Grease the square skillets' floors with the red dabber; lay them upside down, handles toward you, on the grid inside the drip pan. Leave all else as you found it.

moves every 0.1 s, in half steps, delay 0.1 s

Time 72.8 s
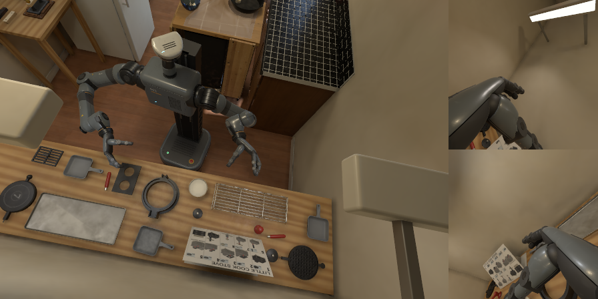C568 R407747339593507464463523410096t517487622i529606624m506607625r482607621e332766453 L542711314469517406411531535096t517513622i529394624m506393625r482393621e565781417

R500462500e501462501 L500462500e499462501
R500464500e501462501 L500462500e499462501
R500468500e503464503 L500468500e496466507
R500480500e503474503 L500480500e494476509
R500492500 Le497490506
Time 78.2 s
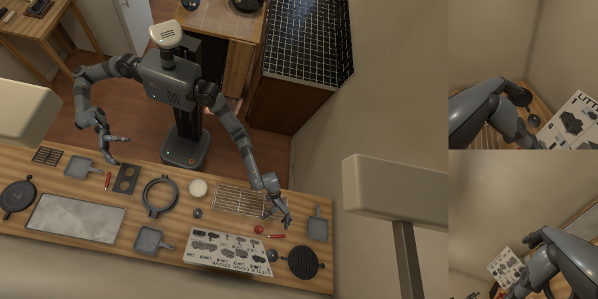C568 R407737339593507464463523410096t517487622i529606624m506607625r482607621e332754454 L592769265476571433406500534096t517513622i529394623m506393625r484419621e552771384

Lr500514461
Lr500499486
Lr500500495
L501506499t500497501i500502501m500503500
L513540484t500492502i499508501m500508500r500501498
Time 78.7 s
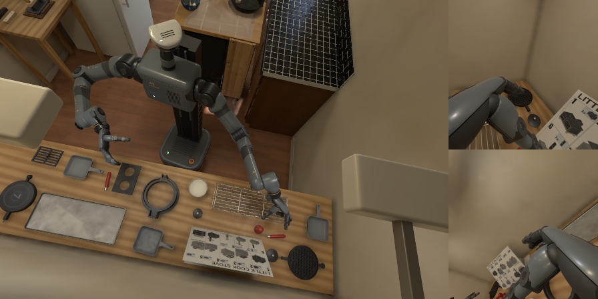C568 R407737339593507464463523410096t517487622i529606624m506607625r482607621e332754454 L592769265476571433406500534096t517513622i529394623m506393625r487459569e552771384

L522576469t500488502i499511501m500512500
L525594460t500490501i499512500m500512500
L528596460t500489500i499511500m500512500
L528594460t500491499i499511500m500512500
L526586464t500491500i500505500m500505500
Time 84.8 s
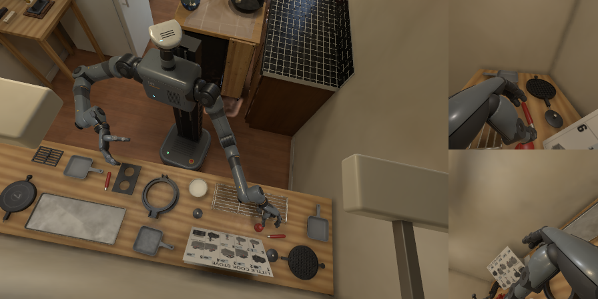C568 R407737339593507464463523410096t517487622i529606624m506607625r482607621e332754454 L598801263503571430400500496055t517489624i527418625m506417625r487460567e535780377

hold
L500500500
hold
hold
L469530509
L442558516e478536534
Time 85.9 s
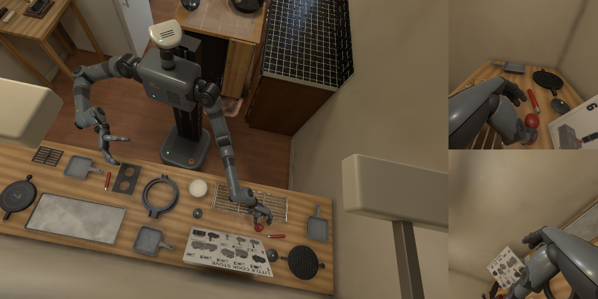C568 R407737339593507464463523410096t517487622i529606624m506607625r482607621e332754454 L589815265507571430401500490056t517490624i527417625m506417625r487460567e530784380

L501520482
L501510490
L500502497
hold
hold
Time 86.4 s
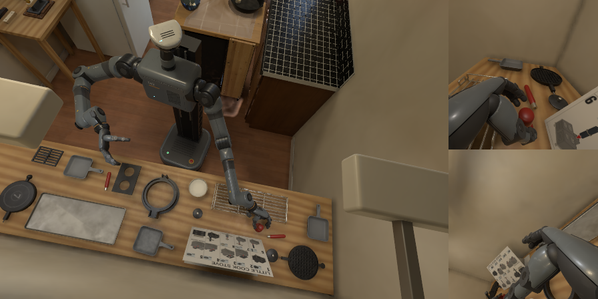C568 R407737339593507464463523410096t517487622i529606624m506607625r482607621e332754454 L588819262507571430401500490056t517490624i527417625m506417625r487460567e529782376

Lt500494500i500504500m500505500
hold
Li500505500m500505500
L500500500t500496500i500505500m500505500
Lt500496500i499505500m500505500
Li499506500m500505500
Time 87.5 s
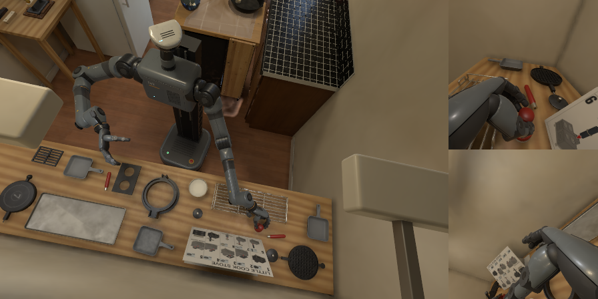C568 R407737339593507464463523410096t517487622i529606624m506607625r482607621e332754454 L588820262507571430401500490029t517478624i525432625m506432625r487460567e529782376

Lt500495499i500503499m500502499
Lt501488498i500504498m500503498r500500498
Lt502481496i500505498m500505497r500500497
L500492500i500507498r500500497
L500476500t501483496i499509498m500509497r500500497
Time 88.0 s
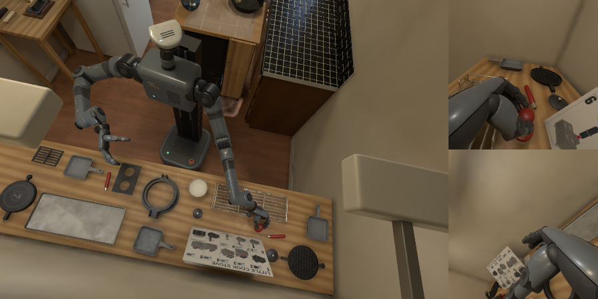C568 R407737339593507464463523410096t517487622i529606624m506607625r482607621e332754454 L588819262507571430401500490025t517476624i525435625m506434625r487460565e529782376

L499454501t501485497r500500497
L493432504i500506498m500510496r500500497
L473426510500502500500r500500497
L445434519500508500500
L424448526500510500500r500499497e486528537
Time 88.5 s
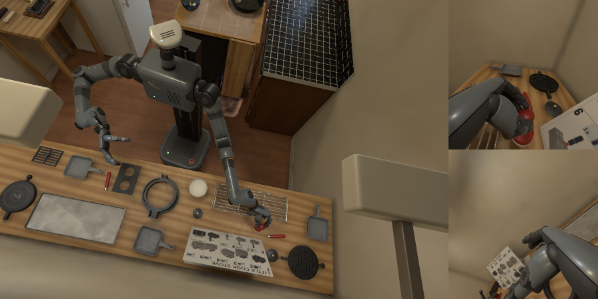C568 R407737339593507464463523410096t517487622i529606624m506607625r482607621e332754454 L586806263507571430400500491022t517475624i525438624m506435625r487460560e529783378

L411458531500512500500e482528541
L406464534500514500500t500491497i500505499m500506499e477528541
L406468537500514500500i500504500r500499499e474526541
L406472542500514500500t499506503i500498502m500498503r500501509e474526544
L407476546500514500500t499506504i500498502m500500503e474522547
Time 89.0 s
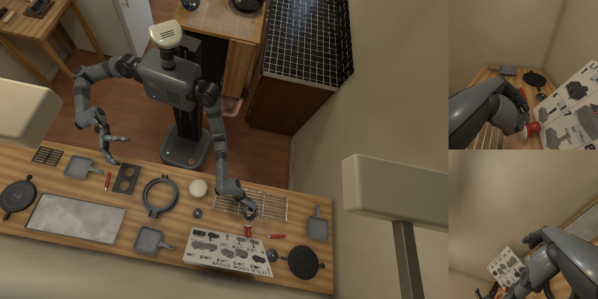C568 R407737339593507464463523410096t517487622i529606624m506607625r482607621e332754454 L562794271499571429400500502000t518459620i524445622m506445622r487459557e523791389

L440486533500510500500t499504503i500500502m500501502
Lt500498501i500503501m500504501
Lt500495500i500505500m500505500
L501502499t500495500i500505500
Lt500495500
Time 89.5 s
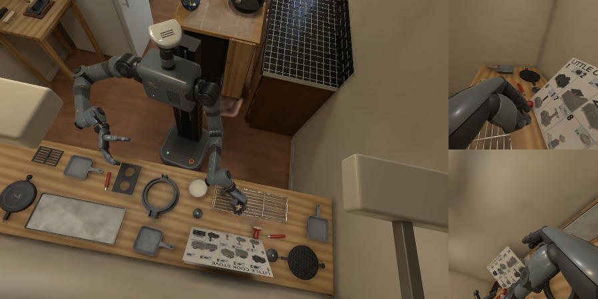C568 R407737339593507464463523410096t517487622i529606624m506607625r482607621e332754454 L549791278494571430400500509000t517463624i524445625m506447625r487460566e519794396

Lt500496499i500503499m500503499
Lt501490496i499507497m500505497r500500498
Lt501495498i500504498m500502499r500500497
Lt501497499i500503499r500500497
Li500502499r500500497 B500500501
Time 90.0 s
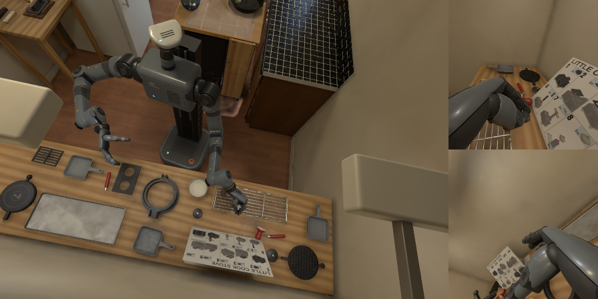C568 R407737339593507464463523410096t517487622i529606624m506607625r482607621e332754454 L549791278494571430400500509000t517459623i524448625m506450624r487460564e520794396

Lr500499498 B499500506
Lr500499498 B497500514
B495500524
L504500501 B493500533
B491500541
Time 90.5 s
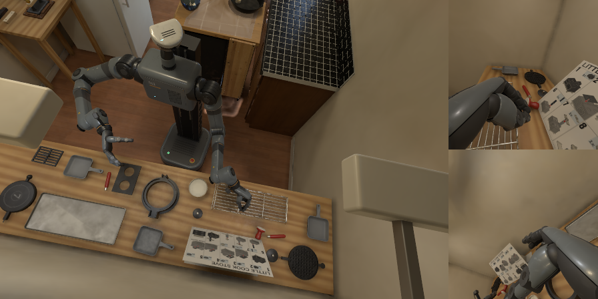C568 R413737338595507469468523408096t517487622i529606624m506607625r482607621e333754450 L558791284497571429400500504000t517459623i524448625m506450624r487459561e522794399

R503500500 L503500503 B489500549
R503500500 B488499555
L503498503 B487499562
B485499566
L501500501 B484499571
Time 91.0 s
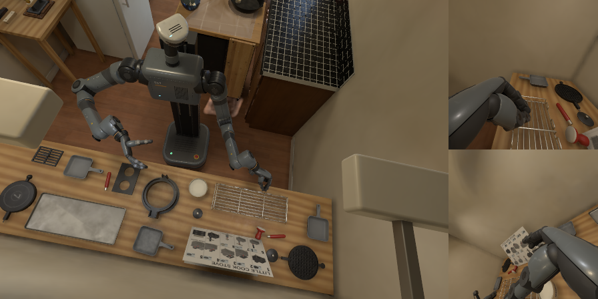C568 R439737337599507488487523404096t517487622i529606624m506607625r482607621e337754432 L592791314512571430401500484000t517459623i524448625m506450624r487459561e532794418

B483499575
R500498503 L500498503500498500500 B483499579
B483499581
B482498582
R500500500 B482498583
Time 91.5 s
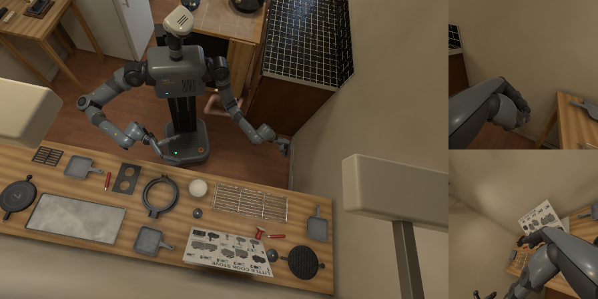C568 R475737346598507518516523404096t517487622i529606623m506607625r482607621e349754407 L628791368532571437411500455000t517459623i524448625m506450624r487459561e541794449

B482498581
B483498578
B483498575
B484499571
L499500499 B485499566
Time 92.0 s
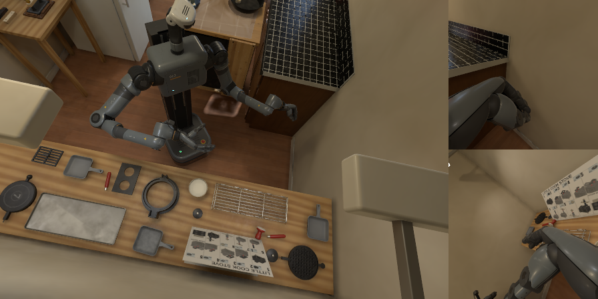C568 R508737365588507546544523413096t517487622i529606624m506607625r482607621e370754386 L647791433549571449428500430000t517459623i524448625m506450624r487459561e539794484

B486499562
R499500499 B488499557
B489499549
L500500497 B491499541
B493499533
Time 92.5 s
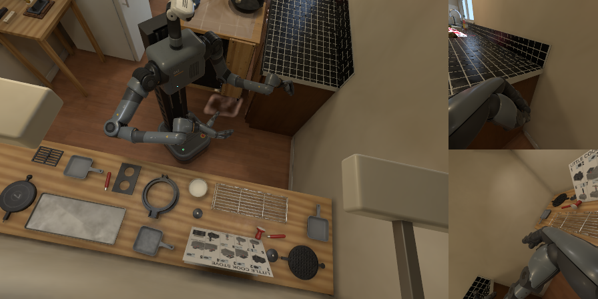C568 R527737385576507564561523424096t517487622i529606624m506607625r482607621e389754375 L648791481559571461445500417000t517459623i524448625m506450624r487459561e531794509

R497500497 L499498496 B495499525
B496499517
L501500496500502500500 B498499508
R499500499 L500500497 B502499498
B509499486
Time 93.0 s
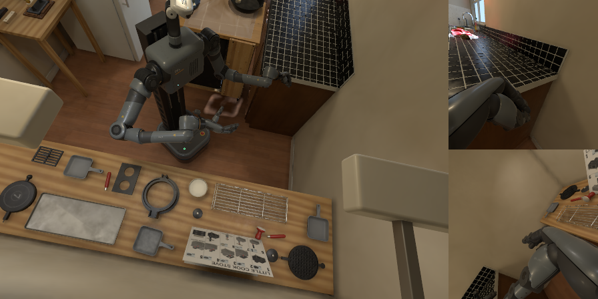C568 R531737391572507569567523429096t517487622i529606624m506607625r482607621e396754372 L646791495561571465450500413000t517459623i524448625m506450624r487459561e527794517

B518499474
R501504493 L503502491 B526499464
B533498456
B539498447
R500500497 L500500497 B544497440
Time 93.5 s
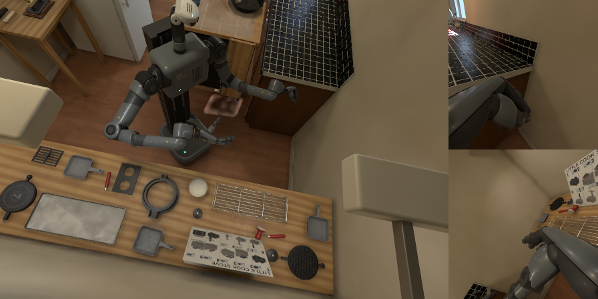C568 R526737371581507558556523420096t517487622i529606623m506607625r482607621e390754371 L655791457556571456438500421000t517459623i524448625m506450624r487459561e538794500

B547497434
R497500497 L499500496 B550497428
B552496426
B552496425
L499498499 B549496428
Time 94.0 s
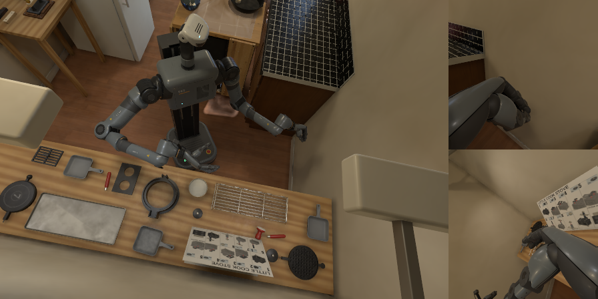C568 R509737333594507535532523408096t517487622i529606623m506607625r482607621e378754370 L656791381542571443419500441000t517459623i524448625m506450624r487459561e555794455

B547497433
B543497439
B537497446
B531498455
L500496506 B524499468
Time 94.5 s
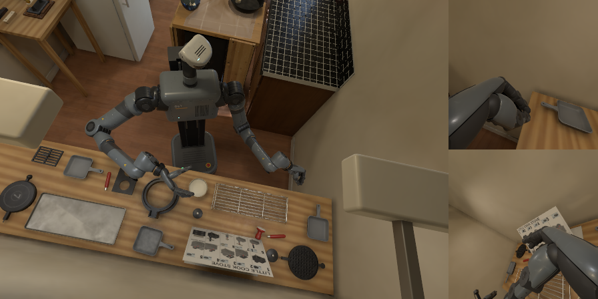C568 R485738304599507511509523403096t517487622i529606623m506607625r482607621e367754373 L639791315527571435407500462000t517459623i524448625m506450624r487459561e559794410

R501496504 B516499481
L504500507 B508499491
R506498506 L503500508
L502498507
hold
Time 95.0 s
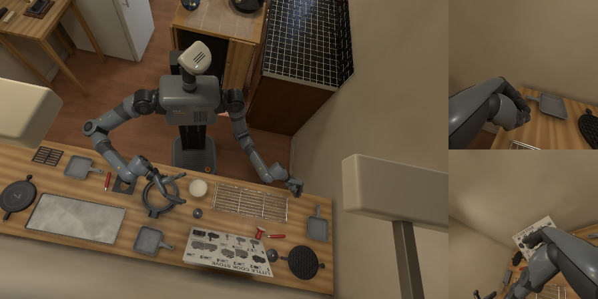C568 R480737299600507506504523403096t517487622i529606623m506607625r482607621e365754373 L635791302523571433406500467000t517459623i524448625m506450624r487459561e559794397

hold
hold
hold
hold
hold
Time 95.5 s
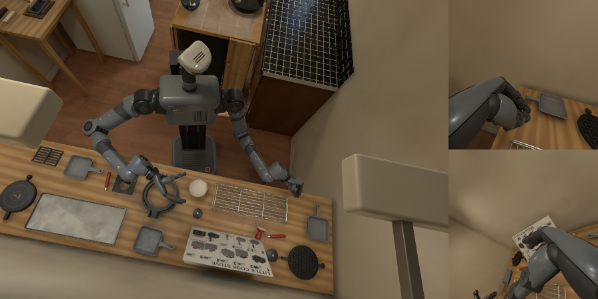C568 R480737299600507505504523403096t517487622i529606623m506607625r482607621e364754373 L634791302523571433406500467000t517459623i524448625m506450624r487459561e559794397

hold
L497502494501502501500 B500500500
L483510472510510501500t500501500i500499500m500497500r500500501
L464520448520518503500t500513501i501488501m500486501r500501503
L458524437523522505500t500525501i503471502m500475502r500501505
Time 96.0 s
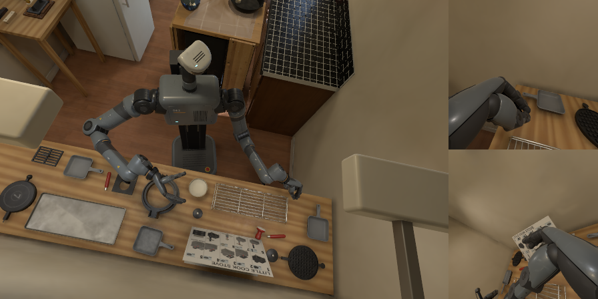C568 R479737299600507505504523403096t517487622i529606623m506607625r482607621e364754373 L631792298519574436404501472000t517460623i524447625m506448624r487459561e559794395

L457526436523524505500t500527500i503472500m500475500r500501505
L455526437524524504500i502483498m500480499r500500503
L454524441525524502500i501494498
L453524443524522501500m500495500
L451526444523522500500
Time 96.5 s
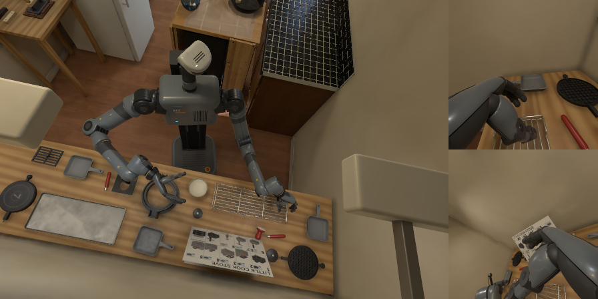C568 R479737299600507505504523403096t517487622i529606623m506607625r482607621e364754373 L618800281504588452400501494054t517489624i527418624m506417624r487460567e561789383

L450526446524524501500e507478459
L450524448523524500500
L451524450523522497500
L450526451523522497500
L448526453523524497500
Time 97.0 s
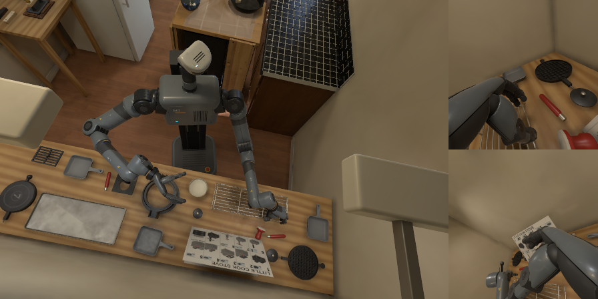C568 R480737299600507505504523403096t517487622i529606623m506607625r482607621e364754373 L605808268497596473401501516056t517489624i527418624m506417625r487460567e561783371

L447528454524524495500
L447526454523524494500
L450524457521522495500
L470514474511512497500
L491504492
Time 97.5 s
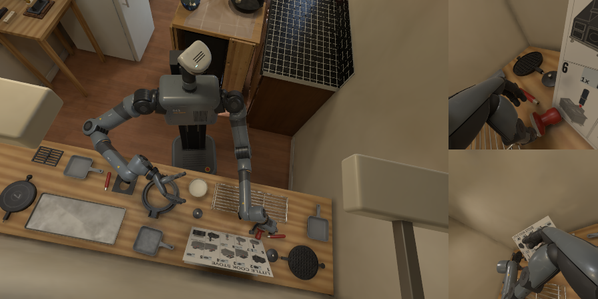C568 R479737299600507505504523403096t517487622i529606623m506607625r482607621e364754373 L591815257498600495407500537056t517489624i527418624m506417625r487460567e557775358

L501500501500500500500
hold
hold
L494518486500502500500t500496500i500503500m500503500
L490538470500504500500t500495500i500502500m500502500
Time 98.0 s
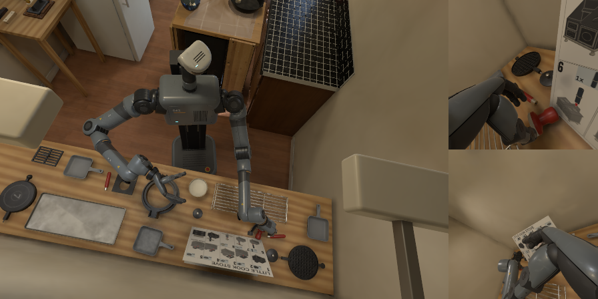C568 R479737299600507505504523403096t517487622i529606623m506607625r482607621e364754373 L591815256498600495407500537055t517489624i527418624m506417625r487460567e556774357

L488542469t501484499i499507500m500507499r500500498
L490540476t500498500i500503500m500503500r500499500
L493536485499502501500t500491499i500506500m500506499r500500499
L497530492t500505500i500499500m500500501r500500501
L499528496t500505500
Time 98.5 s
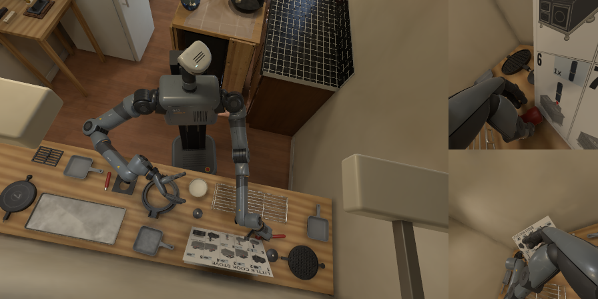C568 R479737299600507505504523403096t517487622i529606623m506607625r482607621e364754373 L588826250498600496408499539038t517478623i526425624m506424624r487460566e552769351

L499526496
L500516497
hold
hold
hold
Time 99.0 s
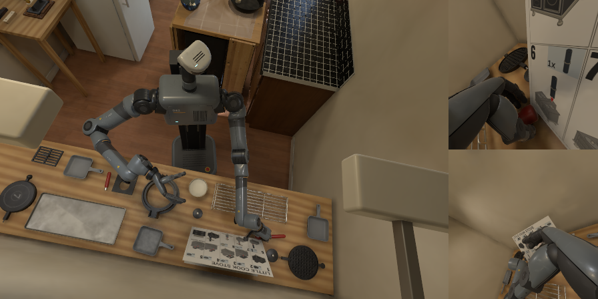C568 R479737299600507505504523403096t517487622i529606623m506607625r482607621e364754373 L588830249498600495408500539046t517484623i526422624m506422625r487460566e551766349

L500508500r500500502
L501508501500498500500
hold
hold
Lr500500503
hold
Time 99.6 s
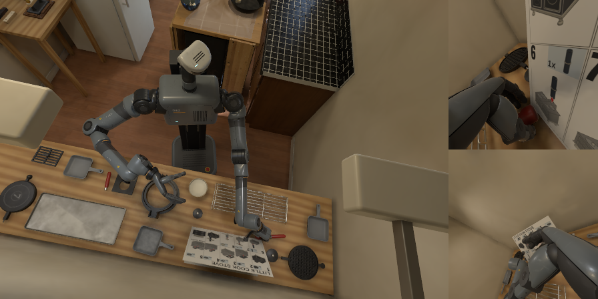C568 R479737299600507505504523403096t517487622i529606623m506607625r482607621e364754373 L588830249498600495408500539046t517485623i526422624m506422625r487460566e550766348

L500510500500500500500
L497510500504502499500
L497510500508502497500
L486512497511504497500e484468476
L473516496514506497500r500501503e480460472
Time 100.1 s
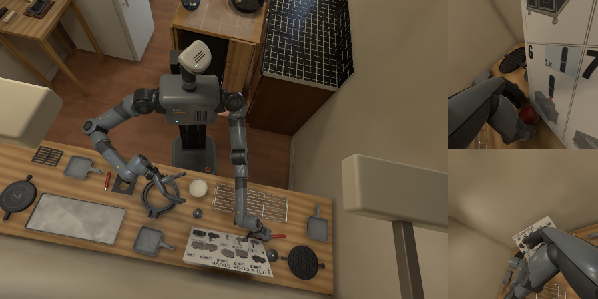C568 R479737299600507505504523403096t517487622i529606623m506607625r482607621e364754373 L588830249500600499408500540046t517485623i526422624m506422625r487460566e549763346

L493510502513502496500e478460473
L517502505508498497500e486472483
L518498504r500500501e497490494
Lr500499498e501498499
Lr500500499
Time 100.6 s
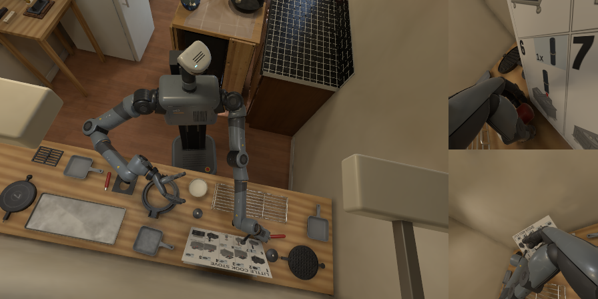C568 R479737299600507505504523403096t517487622i529606623m506607625r482607621e364754373 L588831249503600508409500541046t517485623i526422624m506422625r487461569e545755341

L499500499499500499500r500499498
L499500499
hold
hold
hold
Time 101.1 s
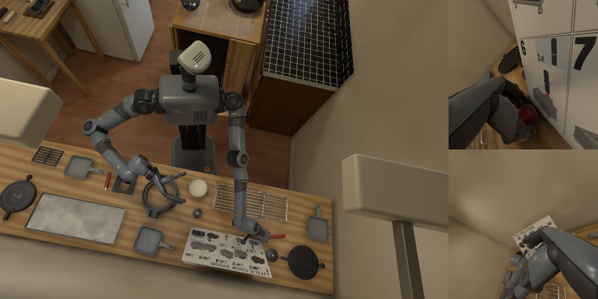C568 R479737299600507505504523403096t517487622i529606623m506607625r482607621e364754373 L588831249503600507409500541046t517485623i526422624m506422625r487459567e545755341

hold
Lt500495500i500505500m500506499
hold
Lt500495500i500505500m500506500
Lt500496500i500504500m500505500
Lt500497500i500504500m500505500
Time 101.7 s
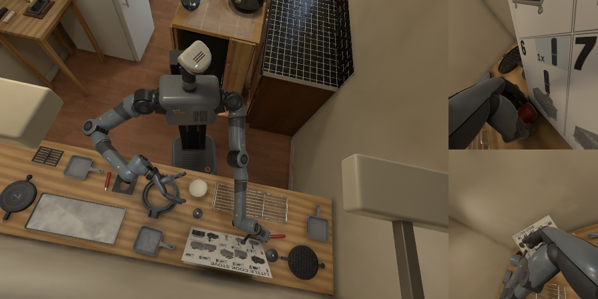C568 R479737299600507505504523403096t517487622i529606623m506607625r482607621e364754373 L588831249503600507409500541036t517480623i526427624m506428624r487459566e545755341

Lt500497500i500504500m500505500
Lt500496500i500504500m500505500
Lt500501500i500499500m500505500
Lm500505500
Lt500496500i500502500m500501500
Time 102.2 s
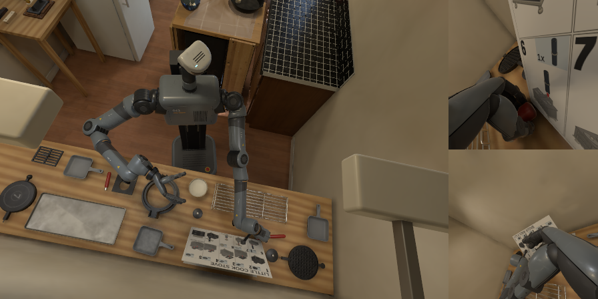C568 R479737299600507505504523403096t517487622i529606623m506607625r482607621e364754373 L588831249503600507409500541029t517478624i526430625m506435625r487459566e545755341

Lt501488498i500506499m500502498r500500498
Lr500500497
Lt500492498i500504499r500500497
Lt501491498i500505499m500504499r500500497
Lt501490498i500506499m500505499r500500497
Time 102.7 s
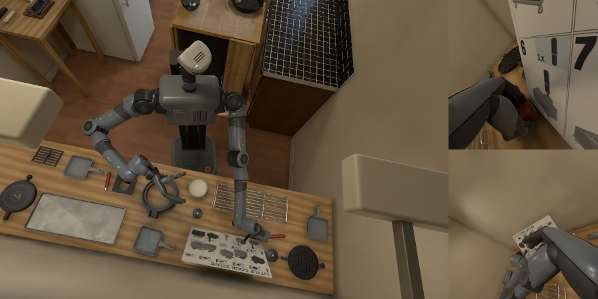C568 R479737299600507505504523403096t517487622i529606623m506607625r482607621e364754373 L588831249503600507409500541027t517476623i526431625m506436624r487459564e545755341

Lr500500497
Lm500505498r500500497
L487504502501502501500e511512508
L486496503499502504500r500499497e529536525
L507480507494498503500e536546535
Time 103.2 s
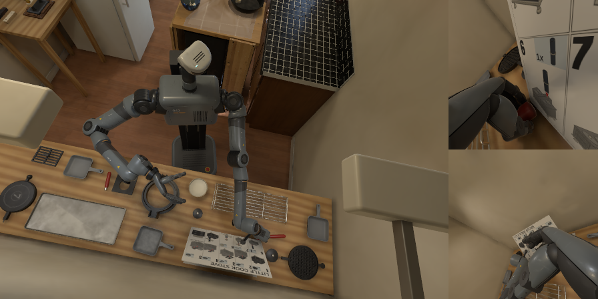C568 R479737299600507505504523403096t517487622i529606623m506607625r482607621e364754373 L587831249503600507409500542026t517476623i526431625m506436624r487459559e546756341

L520472511493496499500t501488497i500506498e534542533
L509468514490500502500t502487497i499507498m500505498r500499499
L499456521483500509500t502486497m500506498
L493446530478500512500t502486497i499508499
L484438537473502513500
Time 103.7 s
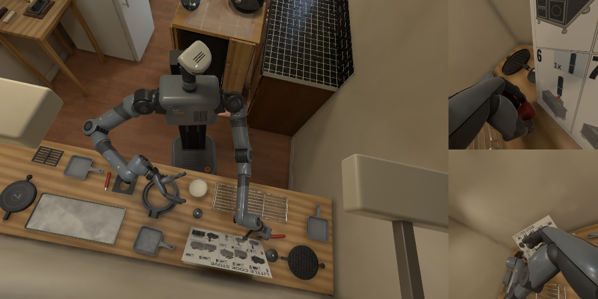C568 R479737299600507505504523403096t517487622i529606623m506607625r482607621e364754373 L587824252499600498409500541025t517476623i526431624m506437624r486458557e557770353

L471438544470504513500i499508498
L455446552469506515500
L443456556469508517500
L436462557469510517500e496546588
L431464556469510517500
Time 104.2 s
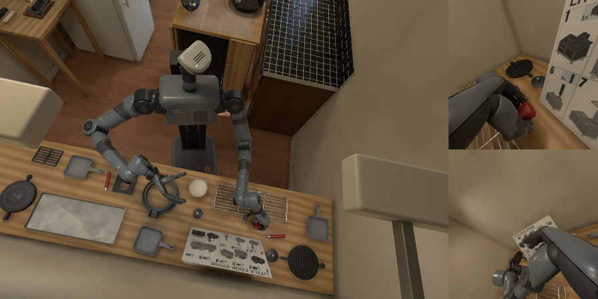C568 R479737299600507505504523403096t517487622i529606623m506607625r482607621e364754373 L578808264486595471410500544025t517476623i526431624m506437624r486457557e561786376

L429466556469512517500
L437468550473510516500
L461482529485506510500
L485494507
hold
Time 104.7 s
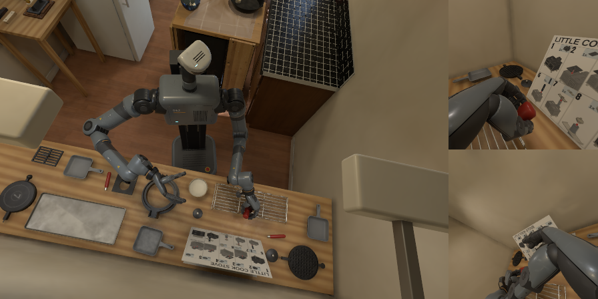C568 R479737299600507505504523403096t517487622i529606623m506607625r482607621e364754373 L563799276471582451414501551025t517476623i526431624m506437624r486457557e557794396

hold
hold
hold
L499500501
hold
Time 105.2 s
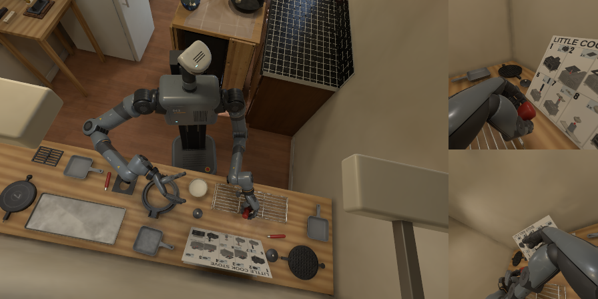C568 R479737299600507505504523403096t517487622i529606623m506607625r482607621e364754373 L562799276471582451414500552025t517476623i526431624m506437624r486457557e557794396

hold
hold
L492500503499502501500
L456502510489510509500
L420506519479516513500
L404508527476520516500e473512563
